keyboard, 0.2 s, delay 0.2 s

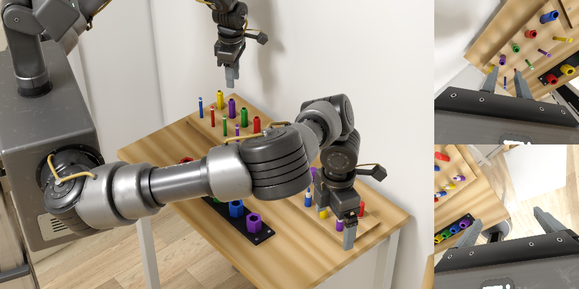R 194 1103 1062, 0 100 0, 35 0 -94, 110. L -9 1142 1671, 0 100 0, -32 0 -95, 34. Base. Camera 1316, -3 64 77, 100 5 0

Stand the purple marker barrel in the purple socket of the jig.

L> f15 w1
